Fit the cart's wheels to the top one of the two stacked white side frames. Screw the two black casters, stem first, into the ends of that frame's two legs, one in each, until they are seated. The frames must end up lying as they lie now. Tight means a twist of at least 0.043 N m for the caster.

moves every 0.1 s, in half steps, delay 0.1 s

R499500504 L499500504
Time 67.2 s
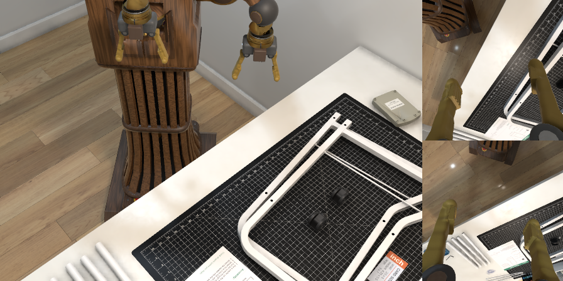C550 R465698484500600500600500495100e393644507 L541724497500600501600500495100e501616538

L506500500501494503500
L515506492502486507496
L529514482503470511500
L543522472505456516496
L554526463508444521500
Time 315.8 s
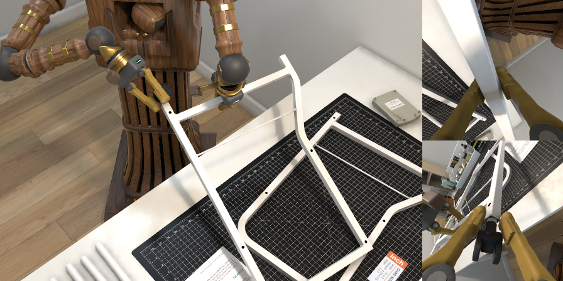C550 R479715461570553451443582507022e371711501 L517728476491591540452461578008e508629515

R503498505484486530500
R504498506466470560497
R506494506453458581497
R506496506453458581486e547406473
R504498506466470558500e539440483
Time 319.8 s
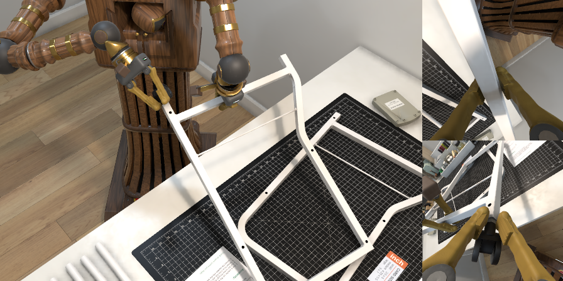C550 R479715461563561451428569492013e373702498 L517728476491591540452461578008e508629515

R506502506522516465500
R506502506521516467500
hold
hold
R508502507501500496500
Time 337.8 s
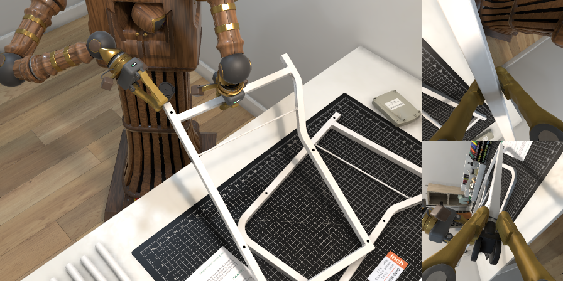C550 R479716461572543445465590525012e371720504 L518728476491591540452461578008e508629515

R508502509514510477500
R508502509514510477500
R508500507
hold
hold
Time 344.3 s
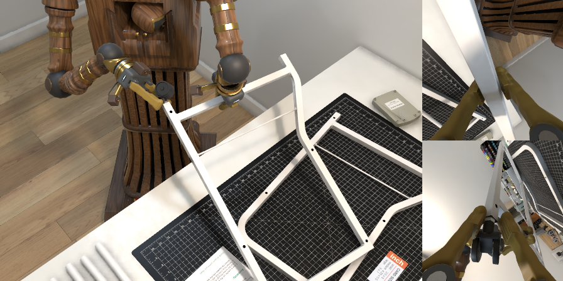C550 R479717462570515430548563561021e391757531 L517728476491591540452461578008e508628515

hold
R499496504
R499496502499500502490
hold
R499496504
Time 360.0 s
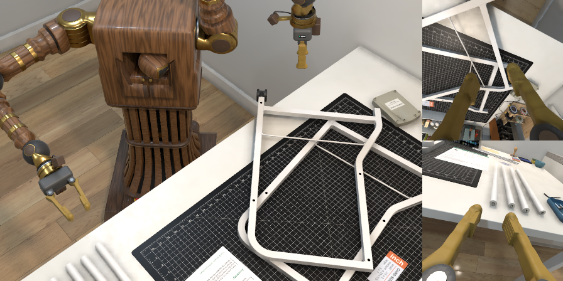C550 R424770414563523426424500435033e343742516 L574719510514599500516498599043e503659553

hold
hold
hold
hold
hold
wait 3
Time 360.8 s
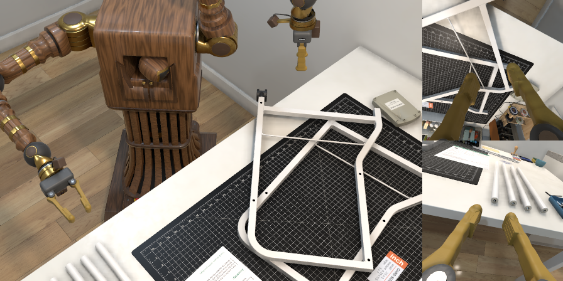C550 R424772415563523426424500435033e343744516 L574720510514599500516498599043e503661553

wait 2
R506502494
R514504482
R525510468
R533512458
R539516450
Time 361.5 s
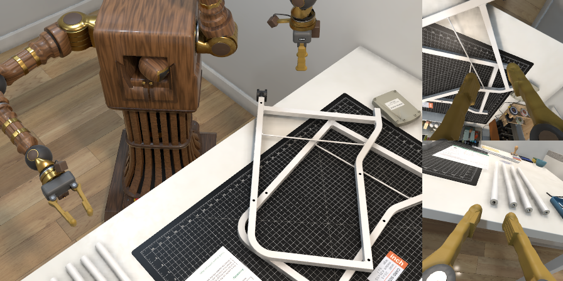C550 R426773411563523426424500435033e346744513 L574720510514599500516498599043e503661553

R540516448
R536514453500500500500
R531512464
R526506473
R521506480
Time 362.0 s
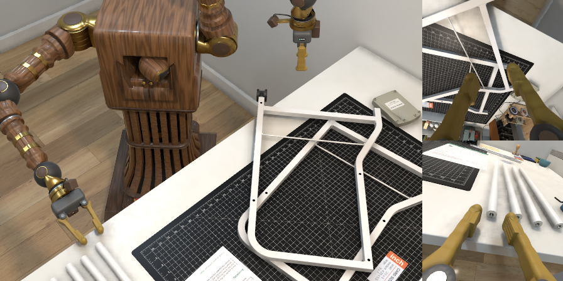C550 R434776400564523426424500435033e358745504 L574720510514599500516498599043e503661553

R521504481
R521506481
R521504481
R519504485
R516502488
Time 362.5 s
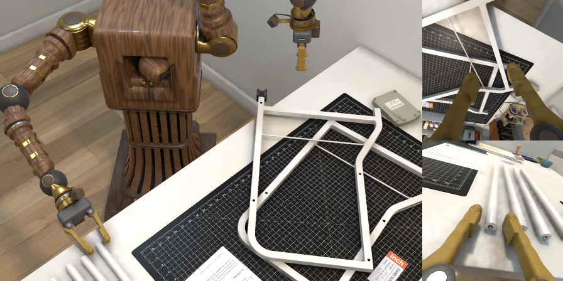C550 R439777394563523426424500435033e366745500 L574720510514599500516498599043e503661553

R511504493
hold
hold
hold
R502500507501500498477
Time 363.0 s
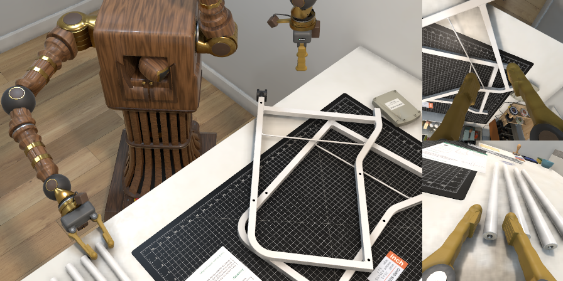C550 R441778391563523426424500435033e370745499 L574720510514599500516498599043e503661553

hold
hold
hold
hold
hold
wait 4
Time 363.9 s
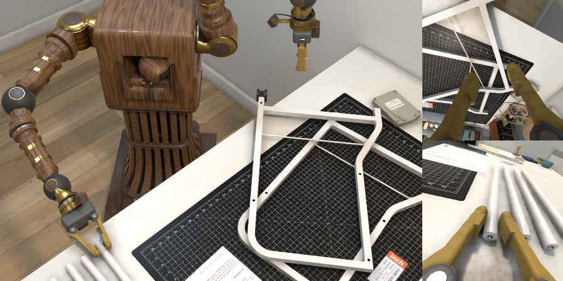C550 R442778391563522426424500435018e370745499 L574720510514599500516498599043e503661553

R499500504
hold
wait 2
R496500511
R491500516
R481500525
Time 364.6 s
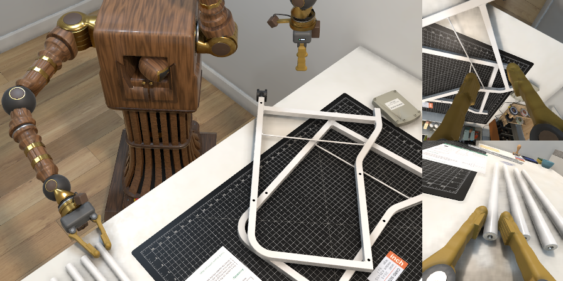C550 R441778391564522426424500435018e370745498 L574720510514599500516498599043e503661553

R474500534
R468500540
R467500544
R464500547
R463498549
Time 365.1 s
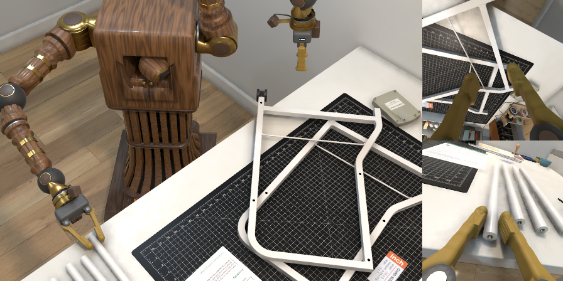C550 R436778397563522426424500435018e361746503 L574720510514599500516498599043e503661553

R463498549
R466500546
R467500544
R470500541
R477498532
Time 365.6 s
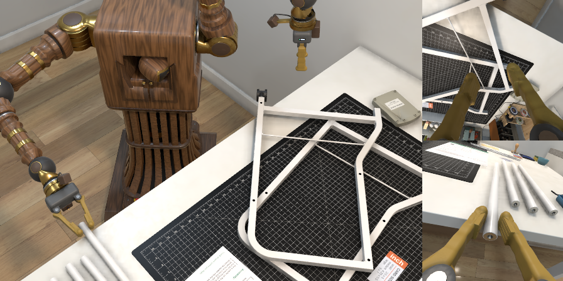C550 R427778407563522426424501435018e350748511 L574720510514599500516498599043e503661553

R484498522
R493498515
hold
hold
hold
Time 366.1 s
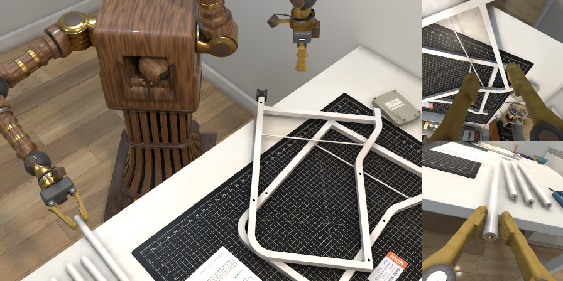C550 R424777411563522426424501435018e345748514 L574720510514599500516498599043e503661553

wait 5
R501500504499500502518
hold
hold
hold
R501500503502500492500
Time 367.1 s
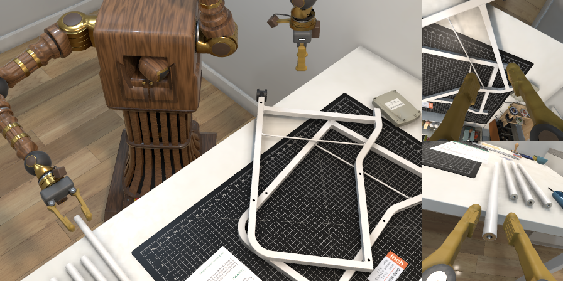C550 R424777411563523426424500435036e345748514 L574720510514599500516498599043e503661553

R503500503506502483500
R504504501513504466500
R506504502517506453500
R504506499523506442500
R504506499523508436500
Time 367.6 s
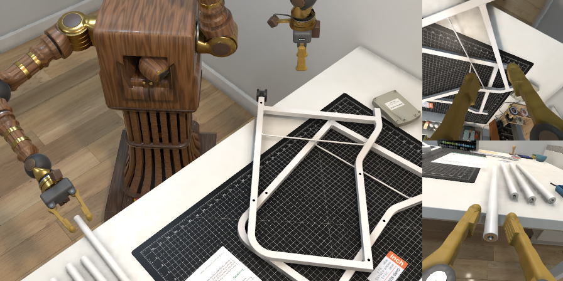C550 R424778411565517426424517437036e346754515 L574720510514599500516498599043e503661553

R504504499525508435500
R504504501531506436500
R503502503537506438500
R503500503545504439500
R505500504549502438500
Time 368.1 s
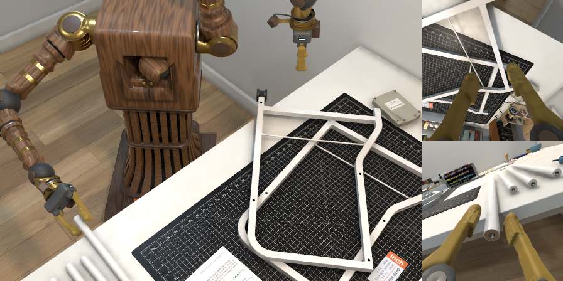C550 R425779410566501425441563450036e349767517 L574720510514599500516498599043e503661553

R505498504551500439500
R504500506550500443500
R504498506548500442500
R504498506544500449500
R504498506537500457500
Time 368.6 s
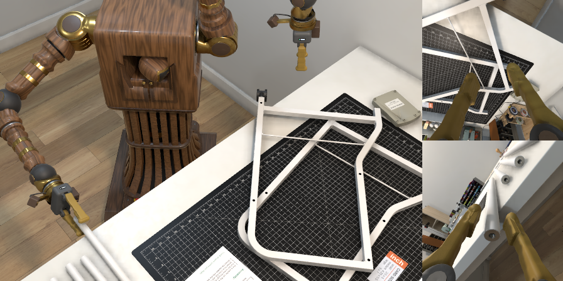C550 R425779410565500424479596482036e349766517 L574720510514599500516498599043e503661553

R504500506526500473500
hold
R504498508
hold
hold
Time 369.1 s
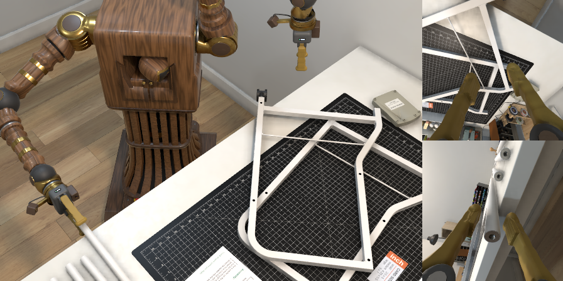C550 R426779410566500425499600500036e349764516 L574720510514599500516498599043e503661553

hold
hold
R506498508501500498464
hold
hold
hold
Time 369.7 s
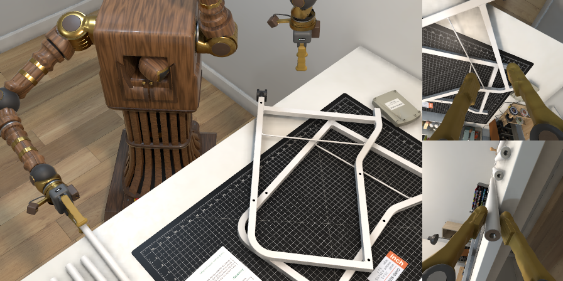C550 R426779410566500425500600500018e349764516 L574720510514599500516498599043e503661553

hold
R501494509
R500488513
R494482519
R487476527
R478480535
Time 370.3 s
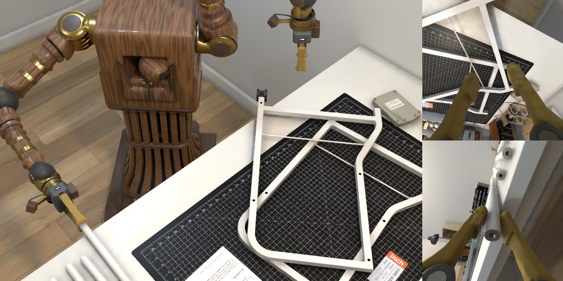C550 R425778411566501425500600501018e348764517 L574720510514599500516498599043e503661553

R471482543
R467486550500502500500
R464488552
R473490546
R480492536
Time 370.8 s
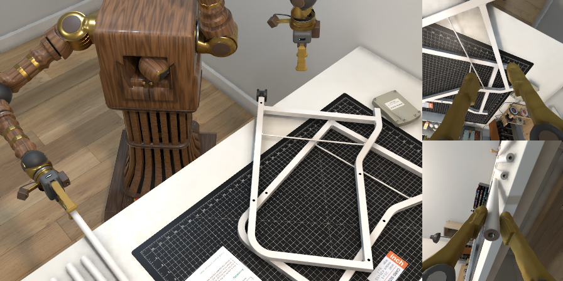C550 R418774419565502424499600501018e340764525 L574720510514599500516498599043e503661553

R493494523
R499496515
hold
hold
hold
hold
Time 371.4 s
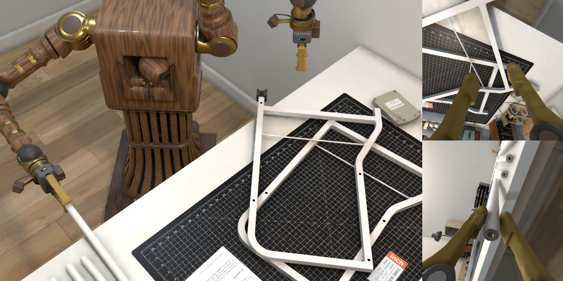C550 R414774423565502424499600501018e336763529 L574720510514599500516498599043e503661553

R504498506
hold
R504496506
R504496506
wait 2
R501490511
R497482516502500501500
R489468526505500504500
R483456532508500507500
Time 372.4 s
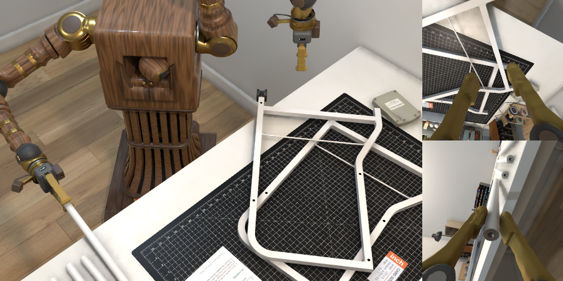C550 R413772424565503424498600502018e335761531 L574720510514599500516498599043e503661553

R476442543512500508500
R472432548513500511500
R473434550511500510500
R479444546510500509500
R479454539508502507500e496408513
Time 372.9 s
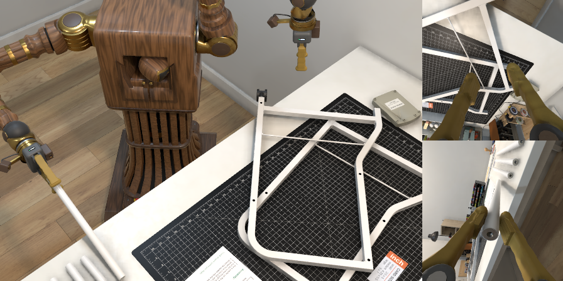C550 R407760431564514425491599511018e328744536 L574720510514599500516498599043e503661553

R478456535508502507500e496442511 Le506504475
R473452539510500509500e493470521
R467440550513500513500e488486532
R458430564515500513500
R449422572516500516500
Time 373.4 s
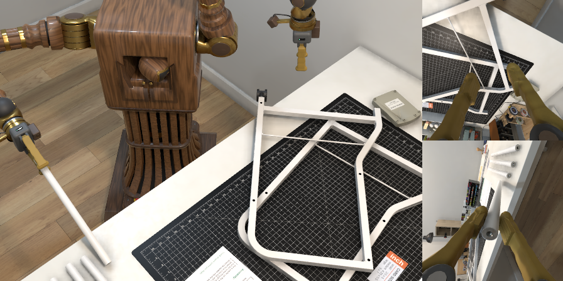C550 R399751438562525426484597520018e324732546 L574720510514599500516498599043e503661553

R445424573518498516500
R445426573519498519500
R453432569519498519500
R463440562519496521500
R475450551517494525500
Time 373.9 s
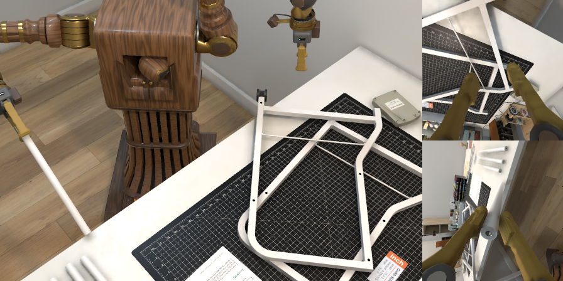C550 R388735454557545431471590534018e321730559 L574720510514599500516498599043e503661553

R486458542518492529500
R497466537517490533500
R505474531516488535500
R511490525514484534500
R517506520513482532500
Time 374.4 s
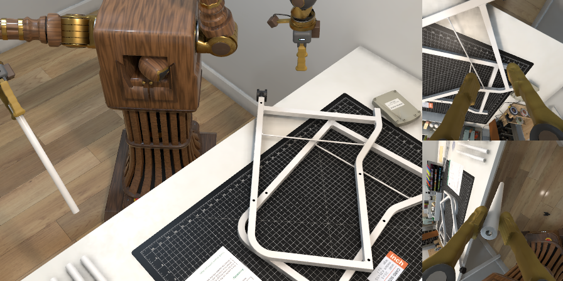C550 R384727463549566443449575543018e323723556 L574720510514599500516498599043e503661553

R523526514510478528500
R528546511508474528500
R532564506506468527500
R536574505504466527500
R535578503502466526500
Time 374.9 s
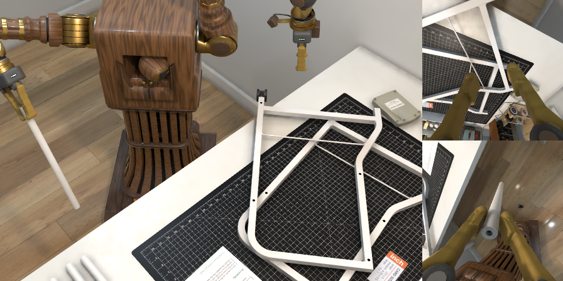C550 R389734466540581457426556537018e326718548 L574720510514599500516498599043e503661553

R535578503503466524500e522506444
R535576503503466524500
R535578503503466524500
R537578503502466526500
R535578503502466526500
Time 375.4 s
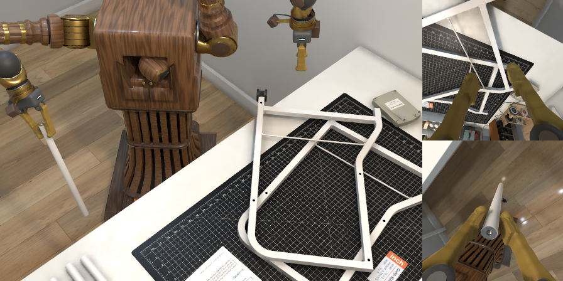C550 R397752466533589469409539516018e329718540 L574720510514599500516498599043e503661554

R531570502501470521500
R527556502501476517500
R520540504500482513500
R513528504501486511500
R508516502
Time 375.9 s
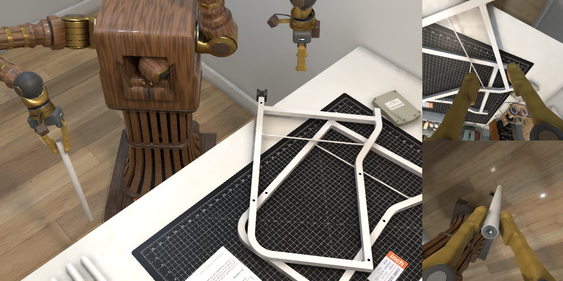C550 R404768465523595477403522495018e335718530 L574720510514599500516498599043e503661554

hold
hold
hold
R503504503
R507514504
